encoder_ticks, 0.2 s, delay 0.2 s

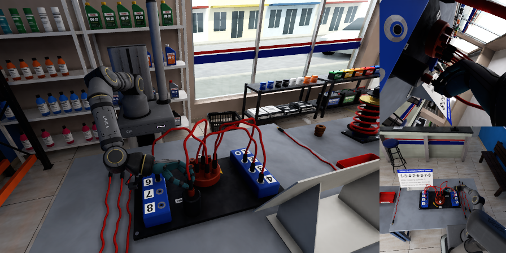R joints 22 65 30 69 -126 -61 -16, 619 153 128, 69 60 -41, -65 76 2, 10, tips 13 28 104, 18 49 105, 3 51 105. Torso joints 570. Base. Camera 1003 85 531, -86 18 -48, 24 97 -5
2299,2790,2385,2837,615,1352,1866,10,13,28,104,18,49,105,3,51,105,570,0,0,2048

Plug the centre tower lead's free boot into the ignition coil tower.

2294,2850,2387,2763,631,1285,1929,0,15,46,97,17,37,101,4,43,102,570,0,0,2048
